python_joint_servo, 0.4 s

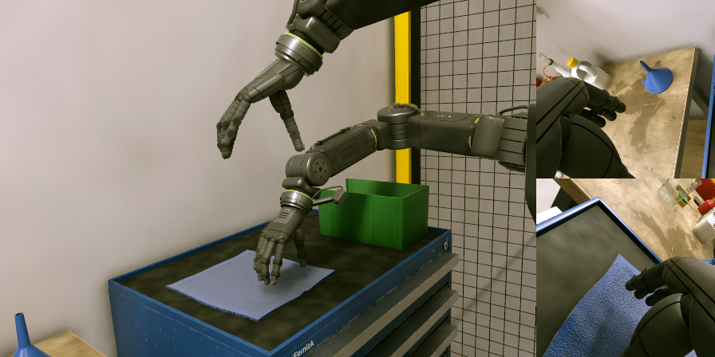R joints 103 68 -113 108 99 -40 -13, 510 -244 42, 1 1 -100, 67 74 2, 81, tips 13 -10 103, 18 89 104, 4 89 105, -11 89 102, -24 88 86. L joints 139 3 -117 77 109 -68 68, 547 -57 300, 0 0 -100, -100 0 0, 81, tips 13 10 103, 18 -89 104, 3 -90 105, -11 -89 102, -24 -87 86. Torso joints 757. Camera 565 555 371, -4 -98 -19, -100 5 -6
right.servo_j([1.803, 1.179, -1.978, 1.887, 1.735, -0.705, -0.226])
right.gripper.move(0.081)
right.move_thumb(0.013, -0.010, 0.103)
right.move_index(0.018, 0.089, 0.104)
right.move_middle(0.004, 0.089, 0.105)
right.move_ring(-0.011, 0.089, 0.102)
right.move_little(-0.024, 0.088, 0.086)
left.servo_j([2.423, 0.050, -2.038, 1.344, 1.895, -1.187, 1.182])
left.gripper.move(0.081)
left.move_thumb(0.013, 0.010, 0.103)
left.move_index(0.018, -0.089, 0.104)
left.move_middle(0.003, -0.090, 0.105)
left.move_ring(-0.011, -0.089, 0.102)
left.move_little(-0.024, -0.087, 0.086)
torso.move(0.757)

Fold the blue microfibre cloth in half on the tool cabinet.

right.servo_j([1.759, 1.234, -1.916, 1.836, 1.976, -0.821, -0.653])
right.gripper.move(0.072)
right.move_thumb(0.013, -0.004, 0.104)
right.move_index(0.018, 0.082, 0.105)
right.move_middle(0.004, 0.083, 0.105)
right.move_ring(-0.011, 0.084, 0.102)
right.move_little(-0.024, 0.085, 0.088)
left.servo_j([2.311, -0.058, -2.076, 1.351, 1.788, -1.102, 1.345])
left.gripper.move(0.065)
left.move_thumb(0.013, -0.002, 0.105)
left.move_index(0.018, -0.076, 0.105)
left.move_middle(0.003, -0.077, 0.105)
left.move_ring(-0.010, -0.077, 0.102)
left.move_little(-0.024, -0.079, 0.090)
